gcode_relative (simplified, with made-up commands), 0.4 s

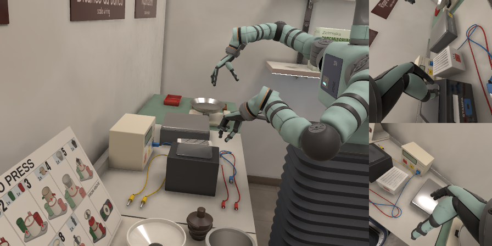R 439 -231 303, -30 21 -93, 95 0 -31, 81, tips 13 -10 103, 18 89 104, 3 90 105. L 435 116 173, 32 15 -94, -68 73 -12, 8, tips 12 -25 104, 13 -54 105, 5 -37 62. Base. Camera 499 1219 574, 7 -95 -31, -99 -10 8

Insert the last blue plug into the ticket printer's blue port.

T1 G91 G1 X-0.1 Y-0.3 Z-0.1
T2 G91 G1 X-40.5 Y-19.8 Z-12.0 A-2.4 B-1.8 C16.4 S8.5
